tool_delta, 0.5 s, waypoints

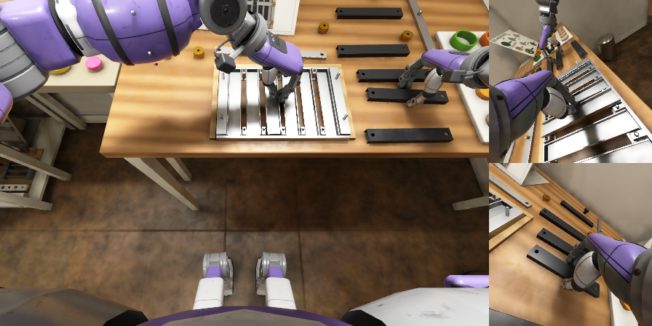R 380 418 337, 0 100 0, 5 0 100, 38, tips 15 21 125, 23 73 126, 6 73 125, -10 40 66. L 74 400 317, 3 100 -1, -100 3 -8, 0, tips 14 -43 124, 23 -53 125, 5 -54 125, -10 -43 56. Base. Head 0 69. Camera 436, 0 93 36, 100 0 0

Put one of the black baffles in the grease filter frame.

R500500500t501500500i500500500m500500500r500500499 L500500513t508462477i496522489m499517490r500500500 B500500500
